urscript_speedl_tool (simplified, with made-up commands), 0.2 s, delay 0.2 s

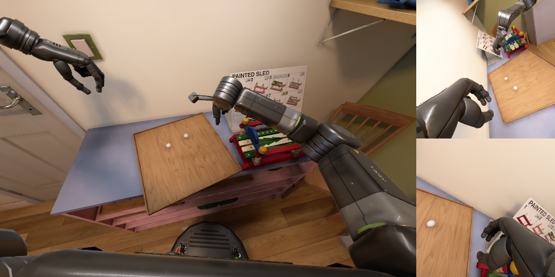R 40 425 458, 1 100 -1, -2 1 100, 30, tips 15 24 124, 23 69 125, 6 70 126, -10 40 66, -21 39 60. L -373 245 407, 0 100 -1, -85 0 -53, 16, tips 15 -31 125, 24 -62 126, 7 -62 125, -10 -40 66, -21 -39 60. Base. Head 3 49. Camera 581, 0 78 63, 100 0 0

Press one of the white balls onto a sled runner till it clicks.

right: speedl(in_tool([0.268, 0.010, 0.061, 0.02, -0.01, -0.74]), a=5)
right: rq_move(175)
right: set_thumb([0.000, 0.000, 0.000])
right: set_index([0.000, 0.000, 0.000])
right: set_middle([0.000, 0.000, 0.000])
right: set_ring([0.000, 0.000, 0.000])
right: set_little([0.000, 0.000, 0.000])
left: speedl(in_tool([0.000, 0.000, 0.000, 0.00, 0.00, 0.00]), a=5)
left: rq_move(212)
left: set_thumb([0.000, 0.000, 0.000])
left: set_index([0.000, 0.000, 0.000])
left: set_middle([0.000, 0.000, 0.000])
left: set_ring([0.000, 0.000, 0.000])
left: set_little([0.000, 0.000, 0.000])
set_base([0.000, 0.000, 0.00])
set_head([0.00, 0.00])
